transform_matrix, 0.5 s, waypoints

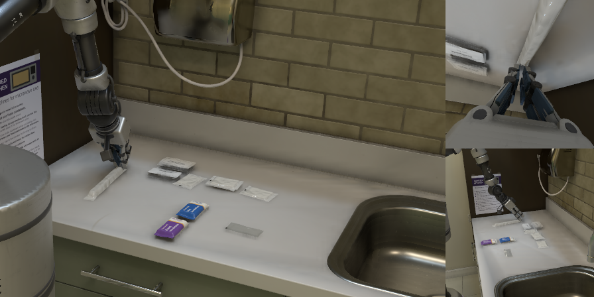R 461 -433 40, 51 -37 -78, 58 81 0, 9. Camera -1269 42 768, 85 -37 -36, -38 -92 5
matrix: -0.635 0.583 0.508 0.461 0.453 0.813 -0.366 -0.433 -0.626 -0.002 -0.780 0.040; gripper: 0.009

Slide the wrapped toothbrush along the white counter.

matrix: -0.653 0.582 0.485 0.409 0.468 0.813 -0.347 -0.395 -0.596 0.000 -0.803 0.039; gripper: 0.010
